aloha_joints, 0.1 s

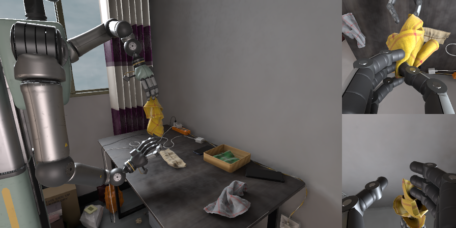R joints -5 10 -58 71 68 39 -58, 464 -61 892, 90 12 41, -14 99 1, 34, tips 0 -27 145, 23 25 146, 0 25 147, -23 25 146. L joints 119 13 -101 117 -69 6 105, 460 -41 1133, 27 -15 -95, 3 99 -14, 0, tips 0 7 145, 23 -1 145, 0 -9 148, -23 3 145. Torso joints 811. Base. Camera 147 -872 1255, 43 87 -23, 89 -45 -4
[2.081, 0.223, -1.761, 2.041, -1.202, 0.100, 1.836, 0.00, 0.000, 0.007, 0.145, 0.023, -0.001, 0.145, 0.000, -0.009, 0.148, -0.023, 0.003, 0.145, -0.086, 0.166, -1.019, 1.231, 1.181, 0.689, -1.014, 0.27, 0.000, -0.027, 0.145, 0.023, 0.025, 0.146, 0.000, 0.025, 0.147, -0.023, 0.025, 0.146, 0.811, 0.000, 0.000, 0.000]

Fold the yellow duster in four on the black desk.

[2.082, 0.222, -1.761, 2.040, -1.202, 0.101, 1.836, 0.00, 0.000, -0.002, 0.141, 0.023, 0.000, 0.144, 0.000, 0.002, 0.144, -0.023, 0.003, 0.145, -0.088, 0.191, -1.030, 1.249, 1.171, 0.682, -1.017, 0.27, 0.000, -0.027, 0.145, 0.023, 0.025, 0.146, 0.000, 0.025, 0.147, -0.023, 0.025, 0.146, 0.811, 0.000, 0.000, 0.000]
